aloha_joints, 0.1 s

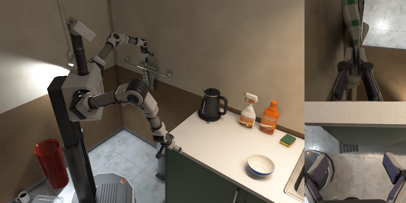R joints 124 24 110 93 -20 -162, 570 -273 126, 38 43 -82, 75 -66 -1, 96. L joints 141 67 58 -52 -61 -76, 452 792 215, 9 9 -99, -70 -70 -13, 7. Torso joints 832. Camera 414 -1327 1128, 3 85 -53, 100 -6 -3
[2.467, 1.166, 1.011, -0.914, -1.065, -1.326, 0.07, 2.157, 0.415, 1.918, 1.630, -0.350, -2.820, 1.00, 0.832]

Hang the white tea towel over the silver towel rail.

[2.562, 1.235, 1.112, -1.026, -1.151, -1.250, 0.07, 2.157, 0.414, 1.917, 1.631, -0.350, -2.819, 1.00, 0.832]
